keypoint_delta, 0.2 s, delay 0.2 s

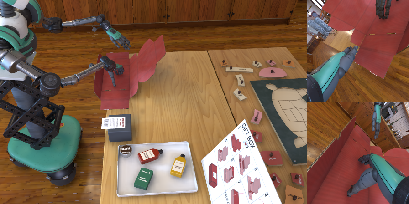R -236 1077 1427, 15 99 1, 7 -2 100, 96, tips 15 -11 123, 21 106 124, 3 106 125, -13 107 121, -28 103 103. L -266 1060 1766, 5 100 4, -87 3 49, 27, tips 55 -104 74, 27 -143 97, 4 -148 108, -18 -144 98, -40 -123 86. Base. Camera 1892, 0 66 75, 100 1 0

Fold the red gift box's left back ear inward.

R501508498499500499499501499t500498499i500500500m501501501r500500500l500502500 L586523492497503476498497461t500500500i500499500m500495494r500500500l500500500
